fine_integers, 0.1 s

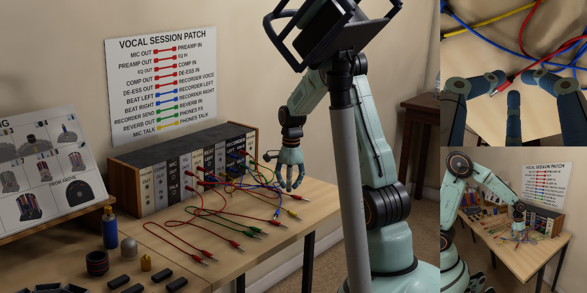R 375 -164 51, 0 1 -100, 57 -82 -1, 23, tips 0 -19 146, 17 9 147, -17 10 147. Base. Camera -597 1187 782, 65 -68 -33, -72 -69 0
37493,-16419,5125,-29920,-9354,33,2279,0,-1944,14648,1695,945,14653,-1664,986,14658,0,0,0

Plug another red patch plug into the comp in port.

36914,-16696,3825,-30405,-7785,150,2298,0,-1951,14648,1708,947,14649,-1658,998,14689,-4,-3,-1
